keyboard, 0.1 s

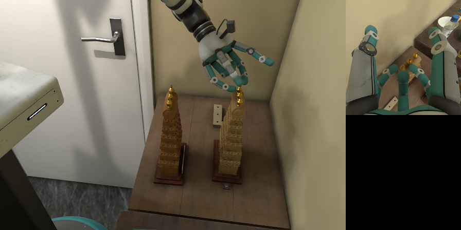R 174 453 624, 54 57 -62, -69 72 5, 75, tips 0 -93 146, 86 -28 147, 13 18 147, 12 -17 93, -21 -7 147. Base. Camera 753, 0 67 74, 100 0 0

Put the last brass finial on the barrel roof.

> a15 r11 w7
